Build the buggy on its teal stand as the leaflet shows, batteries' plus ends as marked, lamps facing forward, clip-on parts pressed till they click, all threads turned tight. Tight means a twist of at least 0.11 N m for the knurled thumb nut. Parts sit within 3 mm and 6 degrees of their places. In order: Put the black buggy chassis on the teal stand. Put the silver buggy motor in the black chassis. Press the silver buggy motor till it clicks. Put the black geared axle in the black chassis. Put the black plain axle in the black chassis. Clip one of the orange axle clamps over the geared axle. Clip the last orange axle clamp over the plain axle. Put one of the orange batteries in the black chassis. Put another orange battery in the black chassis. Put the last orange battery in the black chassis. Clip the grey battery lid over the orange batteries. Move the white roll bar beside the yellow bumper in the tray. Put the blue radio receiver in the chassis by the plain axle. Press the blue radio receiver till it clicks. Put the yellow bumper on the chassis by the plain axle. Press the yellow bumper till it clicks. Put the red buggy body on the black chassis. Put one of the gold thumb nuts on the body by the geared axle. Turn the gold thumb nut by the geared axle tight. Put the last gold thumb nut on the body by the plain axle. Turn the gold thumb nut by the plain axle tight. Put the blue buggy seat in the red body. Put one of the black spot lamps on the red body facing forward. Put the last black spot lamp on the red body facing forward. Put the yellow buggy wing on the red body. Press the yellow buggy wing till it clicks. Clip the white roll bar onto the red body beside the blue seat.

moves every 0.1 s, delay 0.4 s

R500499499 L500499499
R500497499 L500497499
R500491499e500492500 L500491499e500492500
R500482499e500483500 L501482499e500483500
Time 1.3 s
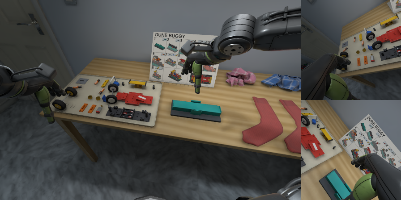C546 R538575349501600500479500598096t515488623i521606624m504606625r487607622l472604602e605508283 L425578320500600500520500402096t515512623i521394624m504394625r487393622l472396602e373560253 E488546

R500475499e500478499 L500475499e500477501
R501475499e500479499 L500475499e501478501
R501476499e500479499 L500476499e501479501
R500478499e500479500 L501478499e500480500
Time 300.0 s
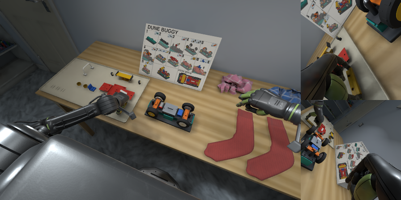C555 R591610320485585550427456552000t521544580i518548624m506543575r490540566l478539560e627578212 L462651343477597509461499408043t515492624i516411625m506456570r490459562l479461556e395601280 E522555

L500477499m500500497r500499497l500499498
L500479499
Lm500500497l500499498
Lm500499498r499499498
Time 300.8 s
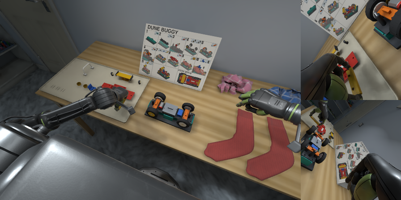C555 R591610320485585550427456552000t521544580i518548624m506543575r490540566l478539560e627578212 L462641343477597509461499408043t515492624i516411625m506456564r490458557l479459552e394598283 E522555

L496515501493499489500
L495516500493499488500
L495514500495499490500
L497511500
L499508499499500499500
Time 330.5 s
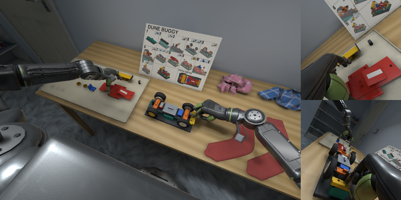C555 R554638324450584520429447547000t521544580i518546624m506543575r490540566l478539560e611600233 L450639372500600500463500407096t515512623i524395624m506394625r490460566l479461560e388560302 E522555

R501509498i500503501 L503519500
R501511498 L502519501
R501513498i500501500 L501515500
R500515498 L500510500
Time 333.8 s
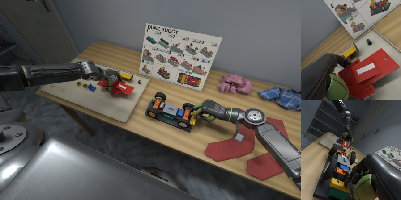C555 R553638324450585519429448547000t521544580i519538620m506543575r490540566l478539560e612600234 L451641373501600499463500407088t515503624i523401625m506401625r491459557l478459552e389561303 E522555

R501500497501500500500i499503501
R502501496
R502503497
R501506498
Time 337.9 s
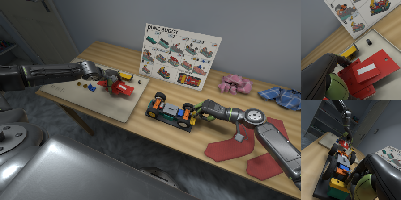C555 R553638324451585520429448547000t521543580i518542622m506543575r490540566l478539560e611601233 L451641373501600499463499407088t515503625i524400626m506400625r490457555l478458551e389561303 E522555

R524484501502504489500i499502501 L535480482
R528486501502504487500i499502501 L544482477
R530487502503504486500 L547485475
R530489502503504485500 L547487475500501501500t502487501i499507501
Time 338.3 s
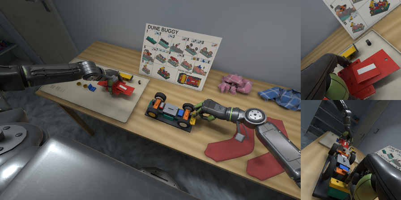C555 R557635324456587522427452548000t521544580i518545624m506543575r490540566l478539560e615597233 L456638370501600499463499407088t515503625i524400626m506400625r490457555l478458551e389560304 E522555

R529492501502504486500 L548488475
R526494501502504488500 L548488474501501500500
R516497500501502492500 L548489474e532509524
L548491474e538509525
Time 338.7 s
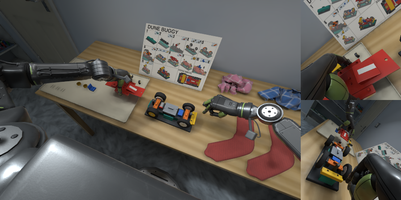C555 R570630326477593527421466551000t521544580i517547624m506543575r490540566l478539560e620588231 L474631361500600499462499408088t515503625i524400626m506400625r490457555l478458551e395563310 E522555

R500499499 L548492475500501500500e543510524
L548493475
L548494474t499487501
L547495475500501500500
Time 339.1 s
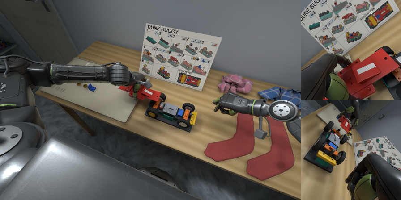C555 R577629326489595529419475553000t521544580i517546624m506543575r490540566l478539560e623584230 L492628351500600500461500408088t516503624i523400625m506401625r490457555l478458551e408567320 E522555

L542498477e548509511
L535501481e542507507
L523507487501500500500
L511512493
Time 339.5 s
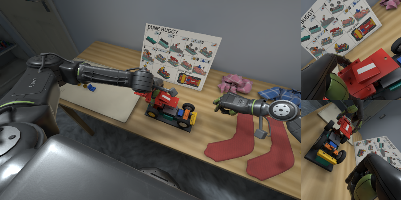C555 R577629326489595529419475553000t521544580i517546624m506543575r490540566l478539560e622584229 L513625340500600500460500408088t516503624i523401625m506401625r490457555l478458551e428573328 E522555

L503509497
hold
hold
hold
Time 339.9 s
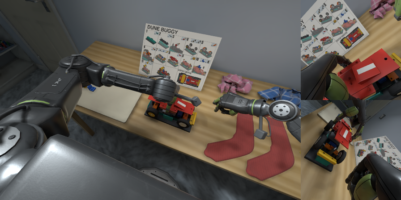C555 R577629326489595529419475553000t521544580i517546624m506543575r490540566l478539560e622584229 L526627333499600501460500408088t515503624i523401625m506401625r490457555l478458551e441577330 E522555

hold
hold
R498499500
R497499500 L498499500
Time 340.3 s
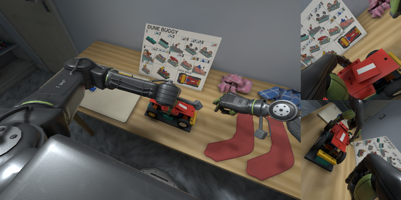C555 R577629326489595529419475553000t521544580i517546624m506543575r490540566l478539560e622584229 L526629333499600501460501408088t515503624i523401625m506401625r490457555l478458551e441577330 E522555

hold
L498499499
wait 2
L499502499500500499500
L499506499
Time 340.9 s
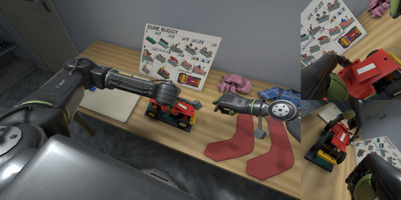C555 R577629326489595529419475553000t521544580i517546624m506543575r490540566l478539560e622584230 L526629333499600501460501408088t515503624i523401625m506401625r490457555l478458551e441577330 E522555

R499499499 L499508499499500499500
L499507499
L499504500
hold
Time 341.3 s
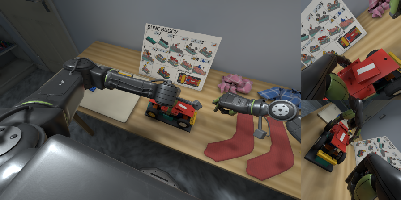C555 R577629326489595529419475553000t521544580i517546624m506543575r490540566l478539560e622584230 L526630333500600501460501408088t515503624i523401625m506401625r490457555l478458551e440578329 E522555

hold
L499499499
hold
L499500499501500499500
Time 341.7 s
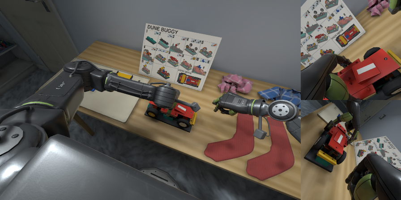C555 R577629326489595529419475553000t521544580i517546624m506543575r490540566l478539560e622584230 L526633333500600500460500408088t515503624i523401625m506401625r490457555l478458551e440579329 E522555

L499501500
L499502500
L499503499
L499504499t499487501i501506501
L499504499
hold
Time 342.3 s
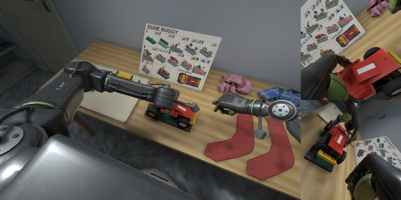C555 R577629326489595529419475553000t521544580i517546624m506543575r490540566l478539560e622584230 L526634333501600501460501408088t515503624i523401625m506401625r490457555l478458551e440580328 E522555

hold
Lt500491501i500505501m500504500
Lt500497500i500502500m500502500
Lt500501500i500499500m500499500
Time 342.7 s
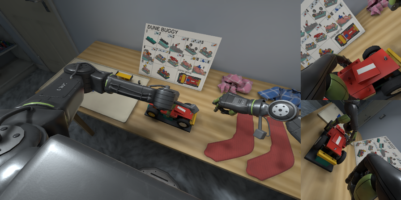C555 R577629326489595529419475553000t521544580i517546624m506543575r490540566l478539560e622584230 L526635333501600501460501408088t515503624i524401625m506401625r490457555l478458551e440581328 E522555

Lt500503500i500497500m500497500
Lt500505500i500495499m500495500
Lt500508499i500495499m500494500r500502504l501502502
Lt500505499i500498499m500497500l500501503
Li500499500r500502507l501502506
Lr500500504l500501505
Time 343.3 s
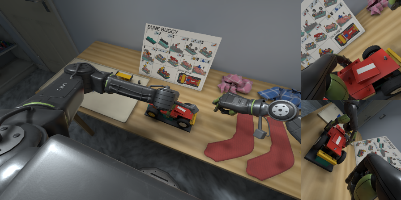C555 R577629326489595529419475553000t521544580i517546624m506543575r490540566l478539560e622584230 L526635333501600501460501408096t515508624i524396625m506396625r490457555l478458551e440581328 E522555

Lr500500503l500501502
Lr500500502l500500502
Lr500500502
Li500501500r500500502
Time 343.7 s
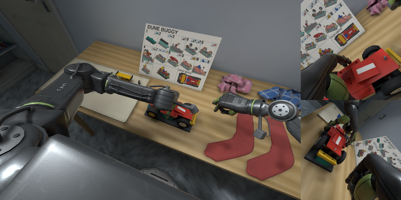C555 R577629326489595529419475553000t521544580i517546624m506543575r490540566l478539560e622584230 L526635333501600501460501408096t515512623i524394624m506394625r490459562l479460556e440581328 E522555

Lr500500502l501500501
Ll501500501
Lr500501501
Lr500501501
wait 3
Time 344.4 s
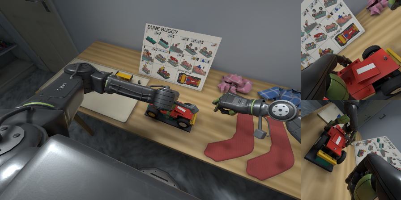C555 R577629326489595529419475553000t521544580i517546624m506543575r490540566l478539560e622584230 L526635333501600501460501408096t515512623i524395624m506394625r490460566l479461559e440581328 E522555

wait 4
L500498500
hold
L499498500
L499494499
L499489499
L499483499
L499481499e501488505
L499486499
